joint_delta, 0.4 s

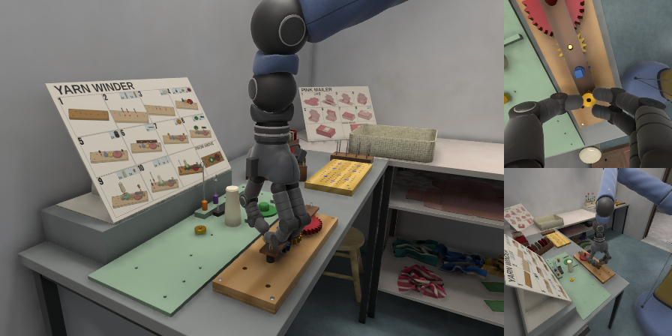R joints -14 117 1 128 -62 14 -16, 508 -534 74, -1 3 -100, -87 49 2, 13, tips 0 -19 159, 15 16 160, -15 17 160. Torso joints 568. Base. Camera 320 -13 373, 38 -88 -29, -92 -39 0

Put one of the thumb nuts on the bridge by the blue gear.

R505490493494499504489487t500504498i500497499m500497499 B500500500
